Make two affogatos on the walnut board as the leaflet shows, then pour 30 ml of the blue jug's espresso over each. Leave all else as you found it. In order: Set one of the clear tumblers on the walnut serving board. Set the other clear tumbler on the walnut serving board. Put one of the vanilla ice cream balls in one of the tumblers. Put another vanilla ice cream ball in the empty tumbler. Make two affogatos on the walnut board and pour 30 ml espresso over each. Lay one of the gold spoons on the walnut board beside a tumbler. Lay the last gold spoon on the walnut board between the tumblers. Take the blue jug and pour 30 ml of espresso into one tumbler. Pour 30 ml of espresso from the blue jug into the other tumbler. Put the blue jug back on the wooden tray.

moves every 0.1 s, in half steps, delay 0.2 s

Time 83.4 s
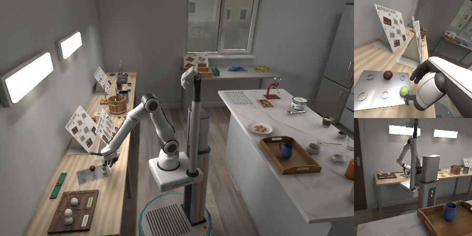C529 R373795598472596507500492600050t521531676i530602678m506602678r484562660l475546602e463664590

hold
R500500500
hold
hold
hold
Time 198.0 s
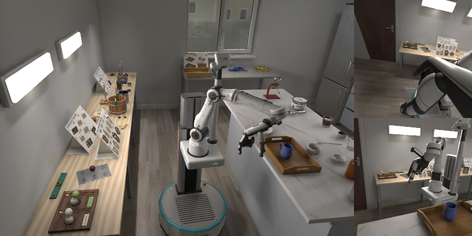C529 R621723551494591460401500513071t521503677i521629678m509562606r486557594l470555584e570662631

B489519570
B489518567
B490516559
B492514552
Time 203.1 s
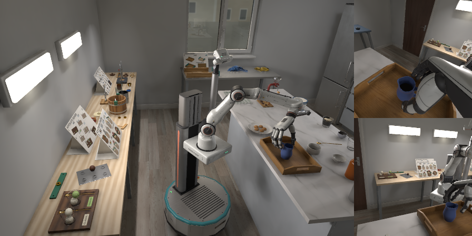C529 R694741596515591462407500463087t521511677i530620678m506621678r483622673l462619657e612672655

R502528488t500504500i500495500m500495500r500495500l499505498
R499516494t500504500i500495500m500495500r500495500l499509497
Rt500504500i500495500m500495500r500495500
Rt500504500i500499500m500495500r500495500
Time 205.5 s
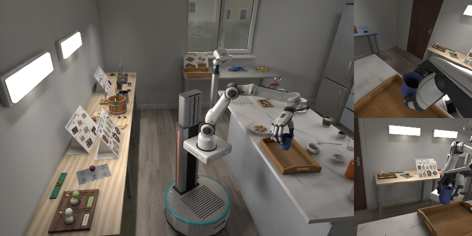C529 R683725585518592464411500454063t521525676i529609678m505610678r482603673l461625655e599665654

R411492451499488502500
R418492455499490502500
R430494462499492502500
R440494467499494502500
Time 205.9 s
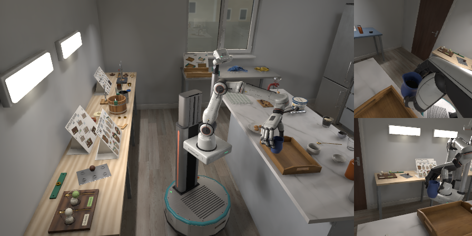C529 R664724574523592467416501445063t521525676i529609678m505610678r482603673l461625655e580660657

R453494475499494502500
R467496481
R480498489
R493498497
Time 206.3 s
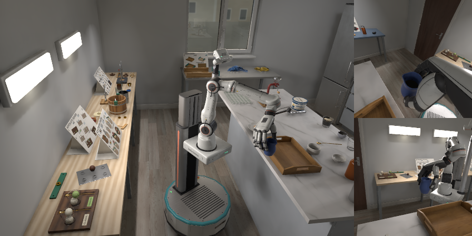C529 R651723567525591468420501440063t521525676i529609678m505610678r482603673l461625655e569658661

R499496502500500500500
hold
hold
hold
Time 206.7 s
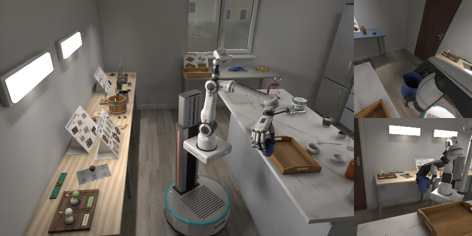C529 R649723565525591468420500440063t521525676i529609678m505610678r482603673l461625655e568658661

B504497493
B510493481
B517488468
B523483457
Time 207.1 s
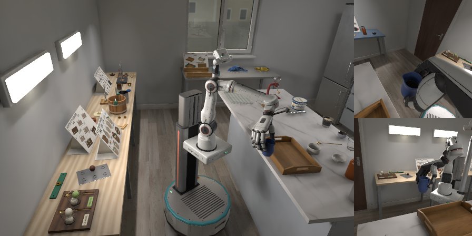C529 R649723565524591467420500440063t521525676i529609678m505610678r482603673l461625655e568658661

B528479446
R497498498500500500500 B532475436
B535472429
B537471426
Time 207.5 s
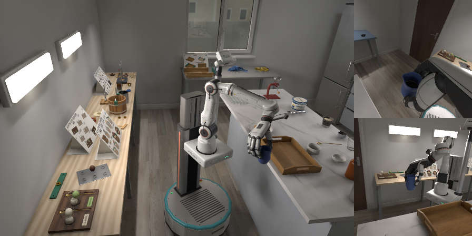C529 R634723542520591465413500451063t521525676i529609678m505610678r482603673l461625655e566658648

B538471425
B537471425
B535472429
B532475435
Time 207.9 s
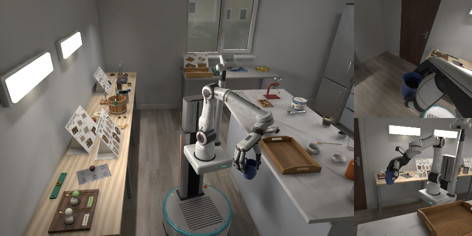C529 R603723508512591461404500471063t521525676i529609678m505610678r482603673l461625655e559658626

B529478443
B524482454
B517487466
B510493479
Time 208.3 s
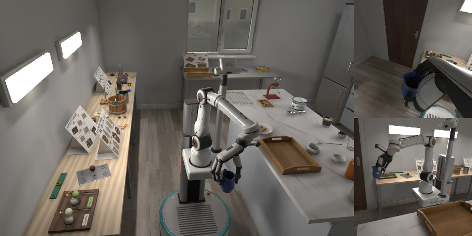C529 R568723484504591460400500490063t521525676i529609678m505610678r482603673l461625655e549658609

B505498490
B506500491
B512500481
B521500467
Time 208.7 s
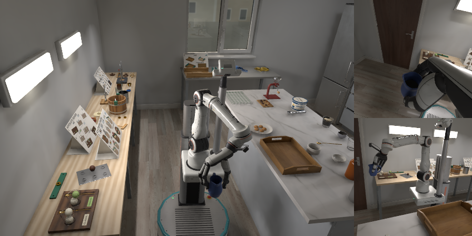C529 R555723477501591460400500498063t521525676i529609678m505610678r482603673l461625655e545658603

B530499455
B537499444
B542498435
B545498428
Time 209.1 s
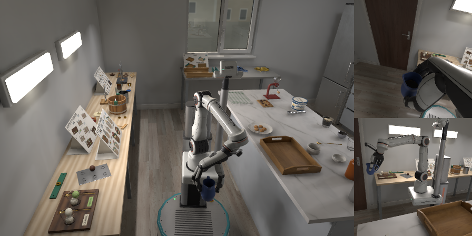C529 R542723469497591459400500507063t521525676i529609678m505610678r482603673l461625655e543658594

B547497425
B548497424
B546497427
B543498431
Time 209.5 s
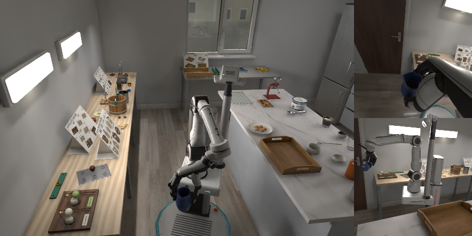C529 R510723453489591461404500528063t521525676i529609678m505610678r482603673l461625655e537658575

B540499437
B534499446
B527499457
B519499470
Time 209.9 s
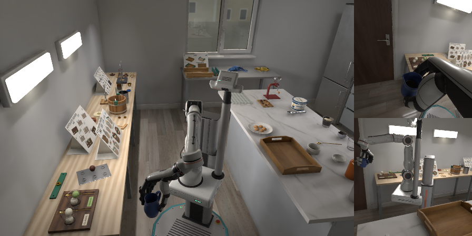C529 R474723444481591464412500547063t521525676i529609678m505610678r482603673l461625655e527658559

Rt500523495i500485498m501490498l500499500 B511500483
B505501492
B505504489
B511509477
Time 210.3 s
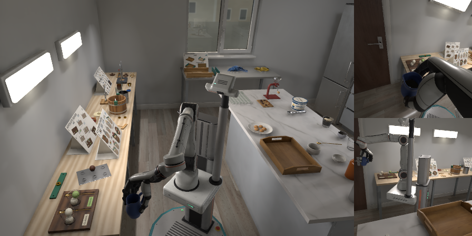C529 R457723443478592466417500555063t521525676i529609678m505610678r482603673l461624655e521658552

B519514463
Rt502524496i500487498l500499500 B527518451
B532521441
B535523435
